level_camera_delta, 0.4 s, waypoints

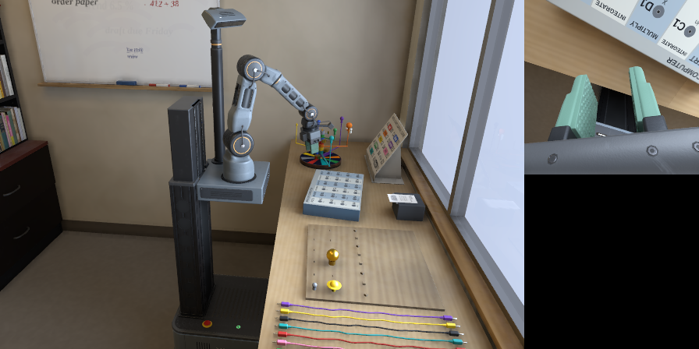R 239 679 1848, 16 98 10, 39 3 -92, 34. Base. Camera 896, 0 40 92, 100 -1 0

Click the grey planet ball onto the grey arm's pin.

R487524348493551506500
